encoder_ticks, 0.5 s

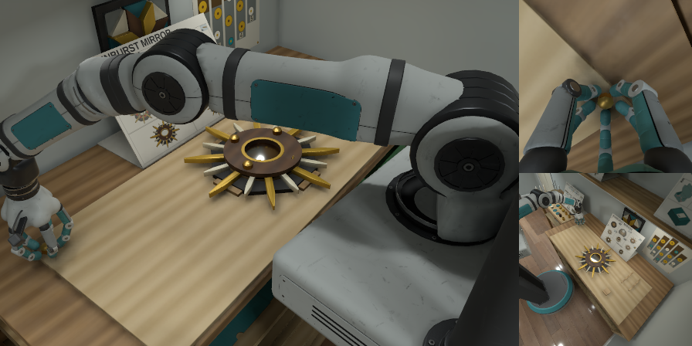R joints -26 81 42 0 56 26, 705 311 27, 0 0 -100, 100 -1 0, 34, tips 0 -24 146, 23 -7 146, 15 20 146, -15 20 146, -23 -8 146. Torso joints 788. Base. Camera -68 482 743, 54 -57 -62, -72 -69 1
1756,2971,2531,2047,2688,2347,34,0,-24,146,23,-7,146,15,20,146,-15,20,146,-23,-8,146,788,0,0,2048

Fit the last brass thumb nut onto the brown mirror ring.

1757,2974,2525,2053,2694,2342,22,0,-18,146,17,-6,146,11,15,147,-12,16,146,-17,-6,146,788,0,0,2048
